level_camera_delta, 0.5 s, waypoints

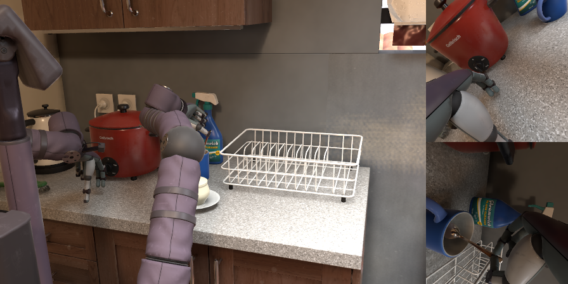R -23 393 1421, 77 62 12, -19 5 98, 0, tips 17 30 122, 18 47 122, 7 38 66, -10 37 58, -23 35 52. L -381 504 1232, 0 100 0, -10 0 -100, 106, tips 15 18 140, 24 -102 141, 6 -102 141, -9 -32 70, -22 -32 62. Camera 545, -1 28 96, 100 3 0

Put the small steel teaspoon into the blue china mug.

R500535500500500500501t502512493i500495499m500500500r500499500l500500500 L500500500500500500501t500501500i500500500m500500500r500500500l500500500
